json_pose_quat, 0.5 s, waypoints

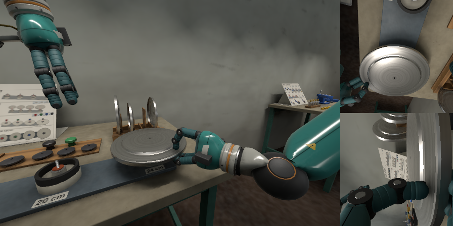R 490 -171 110, 89 45 -1, -1 1 -100, 0, tips 0 22 119, 12 34 148, -12 34 148. L 541 59 235, 1 -20 -98, 99 13 -1, 126, tips 0 75 145, 12 -74 147, -12 -74 147. Base. Head -24 14. Camera 193 -38 263, 89 -39 -24, -40 -92 0
{"right": {"position": [0.490, -0.171, 0.110], "rotation": [0.603, -0.602, 0.375, -0.365], "gripper": 0.000, "thumb": [0.000, 0.022, 0.119], "index": [0.012, 0.034, 0.148], "middle": [-0.012, 0.034, 0.148]}, "left": {"position": [0.541, 0.059, 0.235], "rotation": [0.072, 0.655, 0.749, -0.072], "gripper": 0.126, "thumb": [0.000, 0.075, 0.145], "index": [0.012, -0.074, 0.147], "middle": [-0.012, -0.074, 0.147]}, "base": [0.000, 0.000, 0.000], "head": [-0.415, 0.241]}

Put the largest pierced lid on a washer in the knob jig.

{"right": {"position": [0.492, -0.169, 0.098], "rotation": [0.610, -0.595, 0.369, -0.371], "thumb": [0.000, 0.031, 0.105], "index": [0.012, 0.016, 0.145], "middle": [-0.012, 0.016, 0.145]}, "left": {"thumb": [0.000, 0.075, 0.146], "middle": [-0.012, -0.074, 0.146]}, "head": [-0.414, 0.241]}
